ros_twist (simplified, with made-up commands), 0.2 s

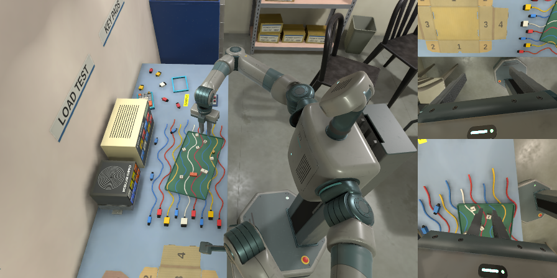R 462 -330 58, 0 0 -100, -87 50 0, 26. L 430 336 273, 0 0 -100, 0 -100 0, 128. Base. Camera 512 476 1119, -5 -58 -81, -100 10 -1

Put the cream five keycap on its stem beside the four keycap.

right_twist: {linear: {x: 0.007, y: 0.063, z: -0.055}, angular: {x: 0.00, y: 0.01, z: -0.28}}
right_gripper: {position: 0.026}
left_twist: {linear: {x: 0.000, y: 0.002, z: -0.001}, angular: {x: 0.00, y: 0.00, z: 0.00}}
left_gripper: {position: 0.128}
cmd_vel: {linear: {x: 0.000, y: 0.000}, angular: {z: 0.00}}
